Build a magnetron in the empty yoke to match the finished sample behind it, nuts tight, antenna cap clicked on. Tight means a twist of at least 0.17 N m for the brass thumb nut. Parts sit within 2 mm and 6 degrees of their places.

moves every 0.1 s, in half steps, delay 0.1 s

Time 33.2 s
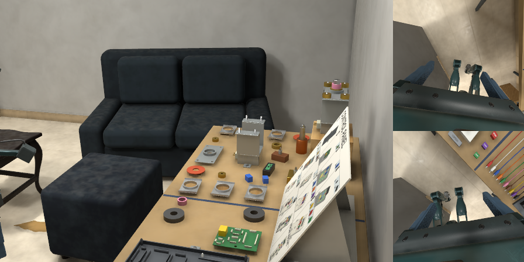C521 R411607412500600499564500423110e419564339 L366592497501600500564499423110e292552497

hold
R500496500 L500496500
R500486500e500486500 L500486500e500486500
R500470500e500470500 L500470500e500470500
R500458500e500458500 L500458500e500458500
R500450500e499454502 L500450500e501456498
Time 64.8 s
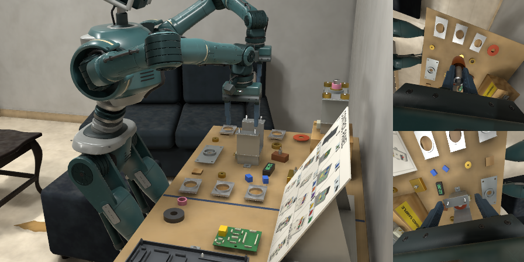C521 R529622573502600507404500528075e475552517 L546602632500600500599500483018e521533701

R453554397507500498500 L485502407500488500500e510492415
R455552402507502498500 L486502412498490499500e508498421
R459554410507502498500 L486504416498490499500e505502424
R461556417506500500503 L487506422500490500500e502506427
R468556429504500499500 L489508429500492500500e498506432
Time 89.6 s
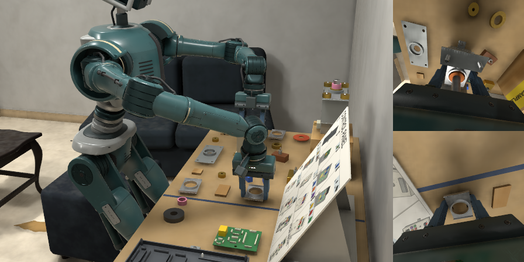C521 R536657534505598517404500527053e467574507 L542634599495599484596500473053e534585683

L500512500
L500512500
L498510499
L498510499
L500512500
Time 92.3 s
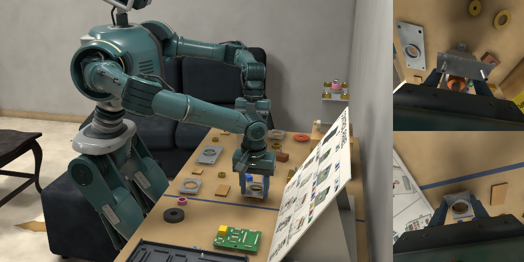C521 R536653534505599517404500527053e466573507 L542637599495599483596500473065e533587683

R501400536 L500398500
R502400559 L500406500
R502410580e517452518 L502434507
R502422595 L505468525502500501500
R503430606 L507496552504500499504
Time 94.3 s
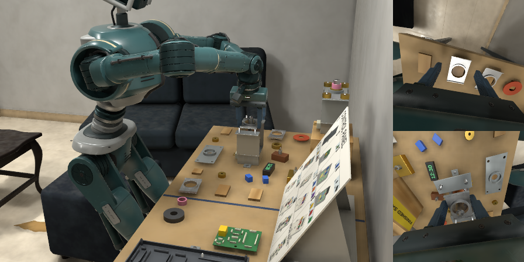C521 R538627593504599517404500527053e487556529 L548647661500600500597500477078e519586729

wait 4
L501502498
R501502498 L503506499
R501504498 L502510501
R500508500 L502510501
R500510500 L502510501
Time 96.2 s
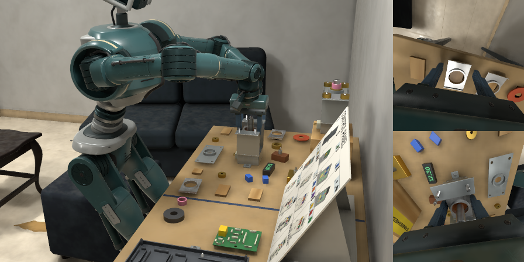C521 R538633592504598517404500527053e488559529 L550654661500600500597500476070e519589728

R500510500 L500510500
R500512500 L500508500500500500460
R500512500 L500504500500500500460
R500510500 L500502500500500500460
R502510501 L500500500500500500490
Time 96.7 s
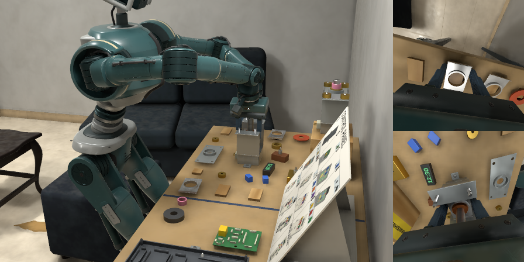C521 R538636592504599517404500527053e489561529 L550656661500600500597500476053e519589728

R502510501e503498505 L500500500500500500490
R500510500 L500500500500500500490
R500510500
R500510500
R500510500
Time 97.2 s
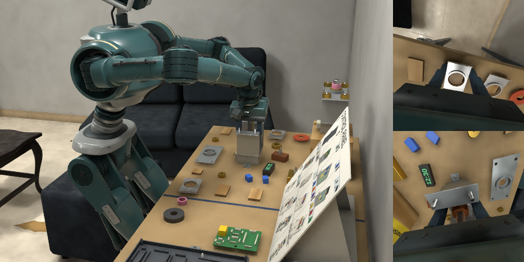C521 R538639592504599517404500527053e489561530 L550656661500600500597500476053e519589728

R500510500
R500512500
R500510500
R500508500
R500500500
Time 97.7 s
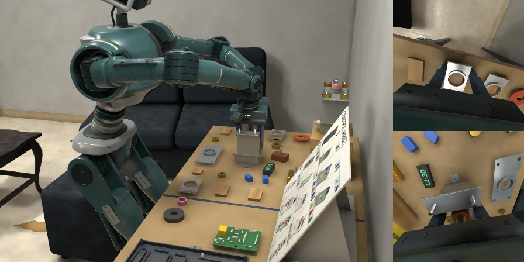C521 R538641592505598517404500527053e489562530 L550656661500600500597500476053e519589728

hold
hold
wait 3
R500500500500500500512
hold
hold
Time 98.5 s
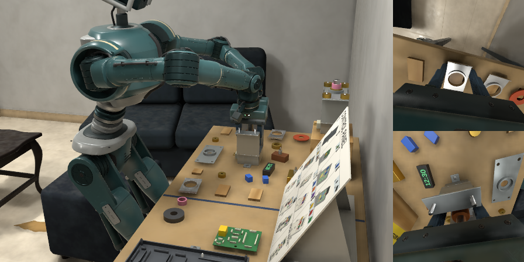C521 R538641592504598517404500527063e489562530 L550656661500600500597500476053e519589728

hold
R500496500 L500496500
R498476499 L500480500
R498450499 L501458498
R500418500 L499434489
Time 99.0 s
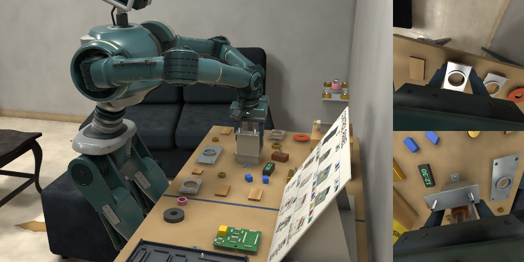C521 R538636592505598517404500527065e488560529 L550652661500600500597500476053e519588729

R500402500 L497416476
R498408499 L495410456
R494430494 L493412441
R478464476497500501500 L492420424
R457496455496500501504e463486463 L490428413500502500500
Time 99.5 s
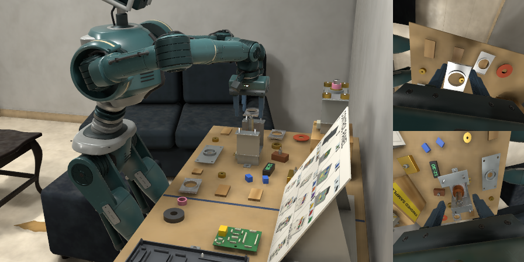C521 R536616590505599516404500527065e484551527 L548629648500600500597500476053e526581719

R435524433493498502500e448496446 L488438406
R423538419491496501506e436508436 L488444404
R414548412491496503500e427516433 L489450402500502500500
R413548410491496503500e420520435 L489456402
R413548410491496503500e414526440 L488464406
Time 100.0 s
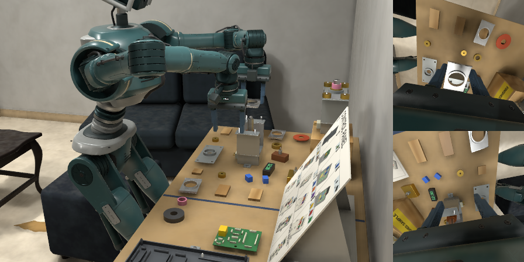C521 R518625572503599510403500525072e470552514 L545616625499600501597501474053e533575700

R414548412491498503505e409532444 L490474413
R412550412491498503500e402534452 L491490422498502499500
R414552414491496503500 L492504432
R427556427492496504500e411550470 L493522450
R445560443495498503500e429550480 L496536467
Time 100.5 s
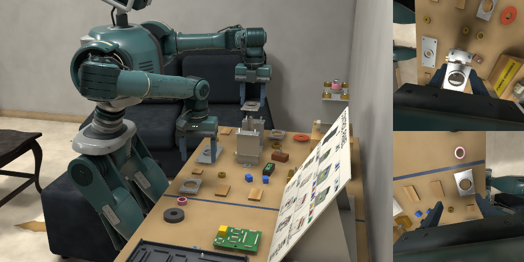C521 R494639548501600502402500521077e440564498 L542613603499600500596501473053e534572676

R467558465495500503500e467534492 L498546485
R488546486e493518496 L499546496
R497526497 L500544500
L500534500
L499520502
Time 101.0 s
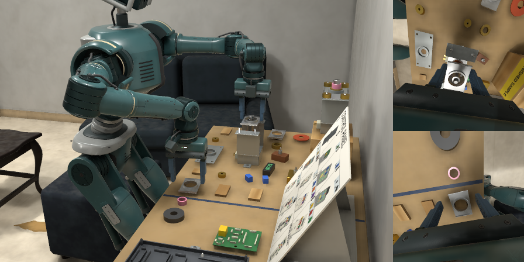C521 R489649543500600500402500521077e436569497 L542624601499600500596501473053e534577675

L499506502
hold
hold
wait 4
R501504503 L501502498
R501510503500498500500 L501504498
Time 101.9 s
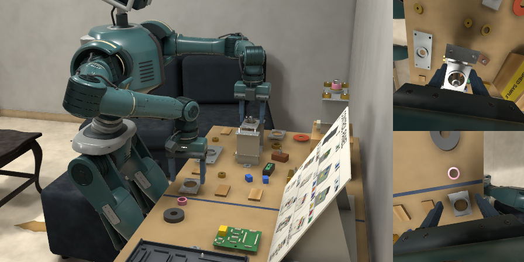C521 R489649543500600500402500521077e436569497 L542625601500600500596500473053e534578675

R501512503 L500508500
R501512503 L500510500
R499510504 L500510500
R499510504 L500510500
R499510504500498500500 L500510500
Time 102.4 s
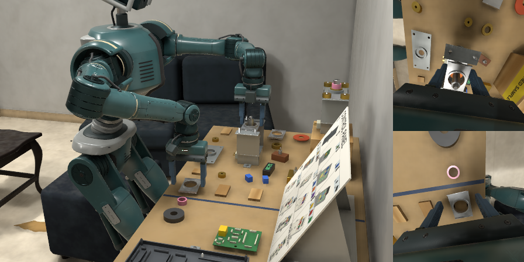C521 R489652544500600500402500520077e438570497 L542627601499600500596500473053e534579675

R501512503500498500497 L499514502
R500500500500500500500 L500500500500500500500
hold
R500496500
hold
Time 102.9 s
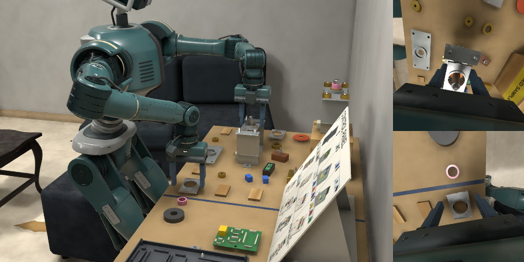C521 R489653544500600500402500520074e438570497 L542628601499600499596501473053e534580676

hold
hold
L500498500503500499500
L500492500
L499488497
L499490497
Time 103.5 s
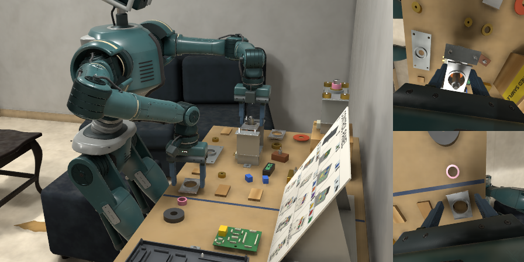C521 R489653544500600500402500520074e438570497 L542626601500600501596500473053e534579675

hold
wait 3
R500502500 L500502500
R500506500
R499510502500498500497 L502506501
R501510503 L502508501
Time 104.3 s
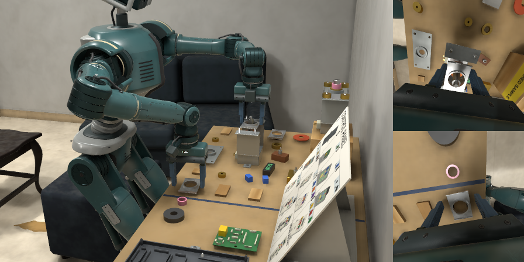C521 R489654544500600500402500520073e439571497 L542626600500600500596500473053e534579675

R501510503 L499510502
R500510500 L499510502
R500510500500500500497 L500510500
R501510498 L500510500
R500498500500500500460 L500500500
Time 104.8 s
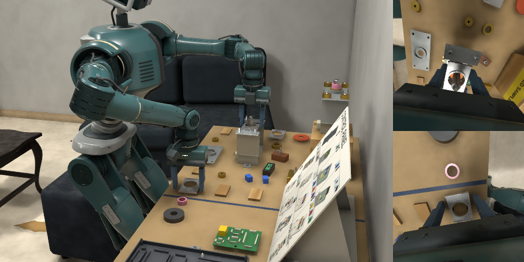C521 R489656545500600500402500519068e440571497 L542628600500600500596500473053e534580675

R500494500500500500460
R500496500500500500460
R500500500500500500460
R500500500500500500460
hold
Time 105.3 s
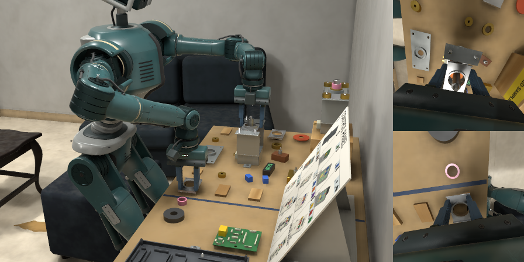C521 R489656545500600500402500519027e440571497 L542628600500600501596500473053e534580675

hold
hold
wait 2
R500500500500500500540
R500500500500500500540
R500500500500500500540
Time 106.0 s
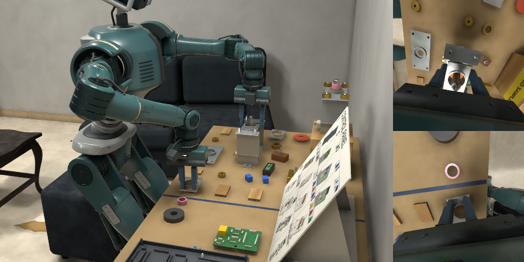C521 R489656545500600500402500519029e440571497 L542628600500600500596500473053e534580675

R500500500500500500540
R500500500500500500536
hold
hold
hold
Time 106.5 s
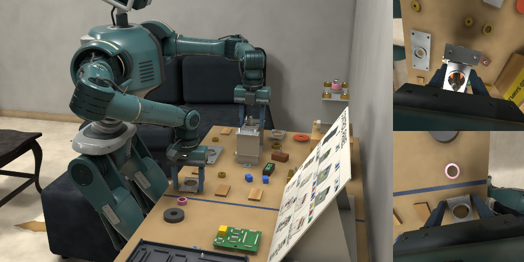C521 R489656545500600500402500519074e440571497 L542628600500600500596500473053e534580675

hold
hold
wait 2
R500488500
R500474500e486506498
R500462500
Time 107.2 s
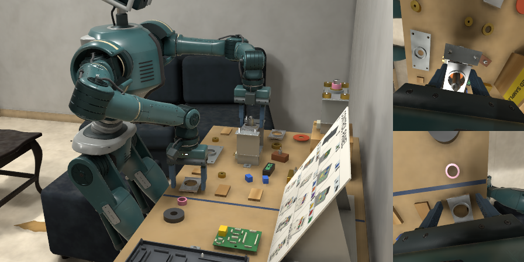C521 R489654544500600500402500519078e439571497 L542628600500600500596500473053e534580675

R497458501
R500460500
R500470500
R500484500
hold
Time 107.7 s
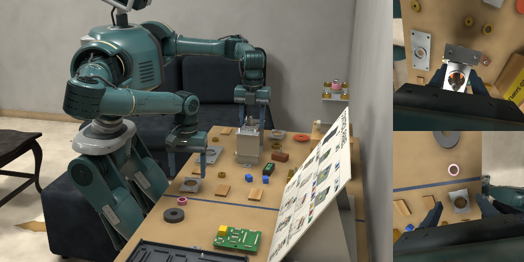C521 R489645545500600500402500519078e435570497 L542628600500600500596500473053e534580675

hold
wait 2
L500490500
L501484498
L501486498
hold
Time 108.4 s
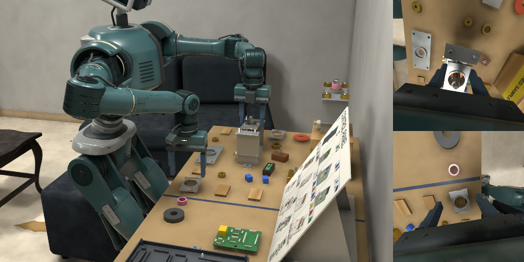C521 R489644544500600500402500519078e435570497 L542627600500600500596500473053e534579675

hold
hold
hold
R501514504 L500496500504500499500
R500532506500500500497 L500494500509500497500
R500546506 L500494500510500495500
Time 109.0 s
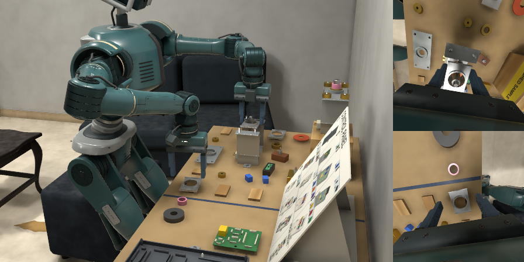C521 R489648545499600500402500519078e437571497 L542625600501600504596500473053e534577673

R501548509500500500489 L500496500509500497500
R500542506
R501532503
R500518500
hold
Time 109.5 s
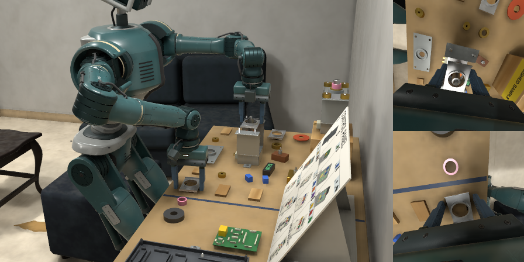C521 R489657546499600500402499519067e441574497 L542625600502600508596500473053e533576671

hold
R500500500501500498460
R500500500501500498460
R500500500500500500460
R500500500500500500460
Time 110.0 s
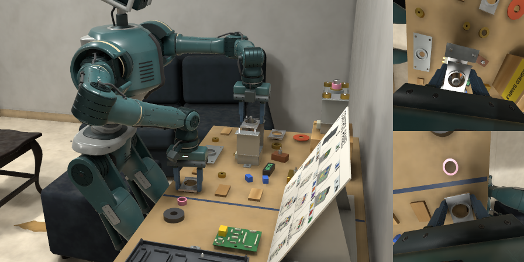C521 R489657546500600500402500519054e440574497 L542625600502600508596500473053e533576671

R500500500500500500490
R500500500500500500490
R500500500500500500490
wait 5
L500502500
L500506500
L500510500
L500510500
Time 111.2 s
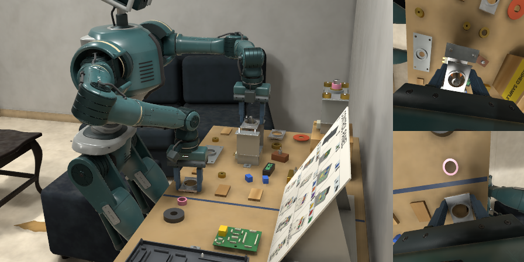C521 R489657546500600500402500519053e440574497 L542626600502600508596500473053e533577671

L500510500
L500510500
L500510500
L500500500
hold
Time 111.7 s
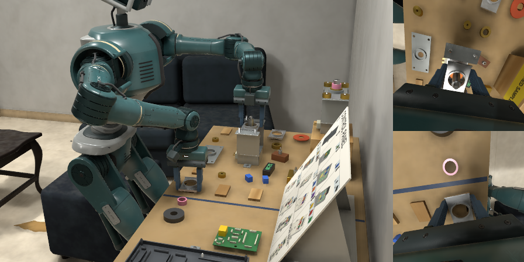C521 R489657546500600500402500519053e440574497 L542628600502600507596500473053e533578671

hold
hold
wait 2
L500492500
L500486500
hold
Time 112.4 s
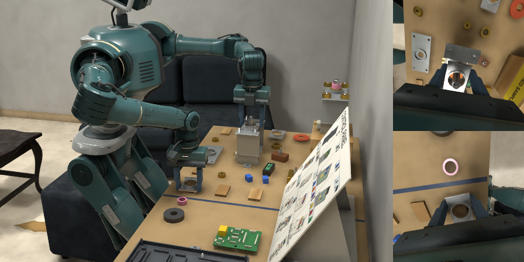C521 R489657546500600500402500519053e440574497 L542627600502600508596500473053e533577671

L499496502
hold
hold
hold
L500502500
hold
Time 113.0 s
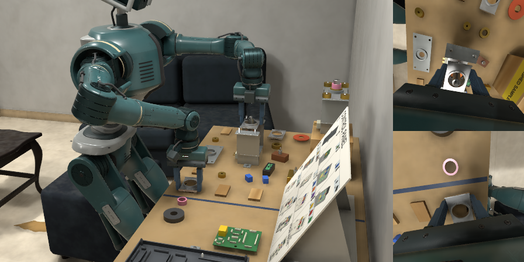C521 R489657546500600500402500519053e440574497 L542626601502600508596500473053e533577671

L501506503
L501508503
L500510500
L500512500
L500512500
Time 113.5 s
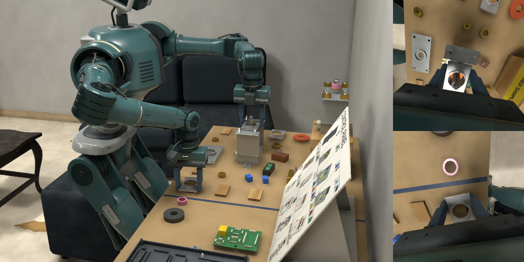C521 R489657546500600500402500519053e440574497 L542628601502600508596500473053e533578671

L500500500
hold
hold
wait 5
L500502500
L500504500
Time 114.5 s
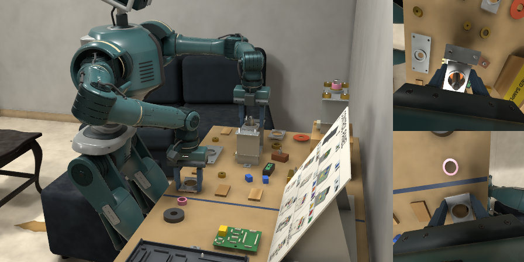C521 R489657546500600500402500519053e440574497 L542628601502600508596500473053e533578671

L500506500
L500506500
L500506500503500499500
hold
hold
